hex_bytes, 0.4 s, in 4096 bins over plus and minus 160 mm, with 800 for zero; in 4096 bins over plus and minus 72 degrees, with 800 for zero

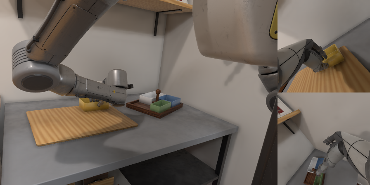R 338 -68 888, -68 56 47, 61 7 79, 104, tips 9 -10 133, 25 112 135, 7 113 135, -11 113 131. L -173 297 896, -25 92 29, 60 38 -71, 17, tips 16 -34 134, 25 -67 136, 6 -68 135, -12 -68 131. Base. Camera 352, 2 25 97, 100 -10 0

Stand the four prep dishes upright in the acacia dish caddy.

8008008008008008000008008008008008008008008008008008008007FF830878800800800F8E80E7C88008008407FE80084F80180084C801800800800
